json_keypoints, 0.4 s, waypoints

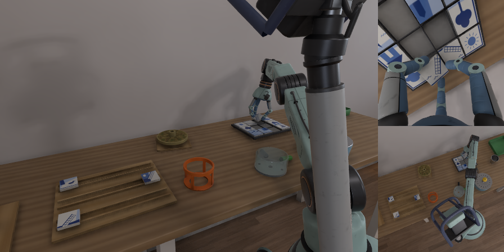R 416 -485 831, 10 22 -97, 99 8 12, 44, tips 0 -36 147, 17 9 142, -31 19 147. Base. Camera -61 614 1260, 60 -70 -39, -76 -64 -2
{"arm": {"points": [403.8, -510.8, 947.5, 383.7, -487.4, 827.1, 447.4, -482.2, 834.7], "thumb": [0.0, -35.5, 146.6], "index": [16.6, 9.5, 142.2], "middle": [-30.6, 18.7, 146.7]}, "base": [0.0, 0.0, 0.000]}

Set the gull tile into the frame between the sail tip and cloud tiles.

{"arm": {"points": [402.4, -509.5, 933.7, 390.1, -485.5, 814.2, 438.8, -481.9, 820.1], "thumb": [0.0, -22.4, 142.4], "index": [16.0, 9.3, 141.6], "middle": [-19.9, 2.4, 141.5]}, "base": [-0.2, 0.1, 0.000]}
